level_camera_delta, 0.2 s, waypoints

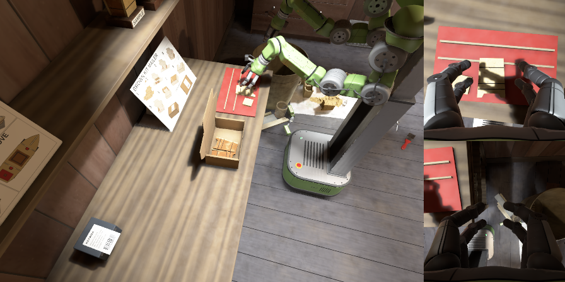R 308 846 1310, -33 94 9, 27 0 96, 32, tips 18 -24 146, 18 24 147, -18 24 146, -18 -24 147. L 156 904 1020, -50 86 8, 15 0 99, 84, tips 19 50 146, 18 -50 147, -18 -50 147, -18 49 147. Base. Camera 996, -2 83 56, 100 3 0

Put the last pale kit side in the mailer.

R500500500t500500500i500500500m500500500r500499500 L499508499500500500499t500500500i500499500m500500500r500500500 B500500500
